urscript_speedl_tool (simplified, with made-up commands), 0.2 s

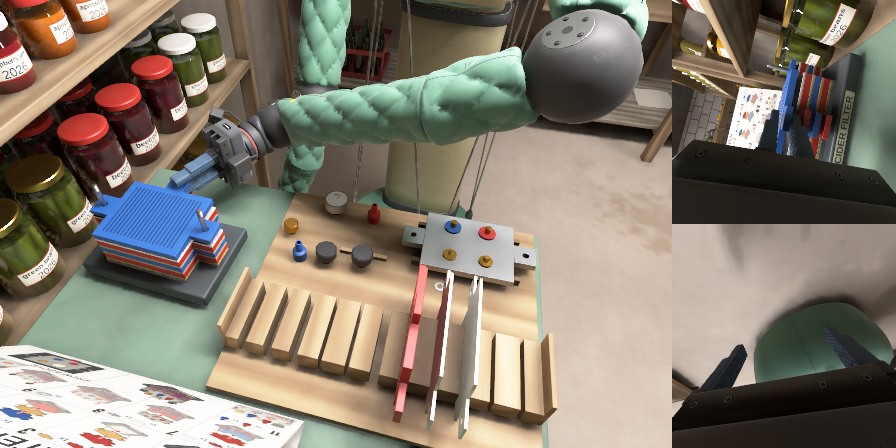R -107 1243 957, 45 87 20, -10 -18 98, 110. L -257 499 543, -71 7 -70, 2 100 7, 15. Base. Camera 1441, 0 74 67, 100 1 0

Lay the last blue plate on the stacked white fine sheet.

right: speedl(in_tool([0.000, 0.000, 0.000, 0.00, 0.00, 0.00]), a=5)
right: rq_move(0)
left: speedl(in_tool([0.000, 0.011, -0.079, 0.00, 0.00, 0.00]), a=5)
left: rq_move(220)
set_base([0.000, 0.000, 0.00])
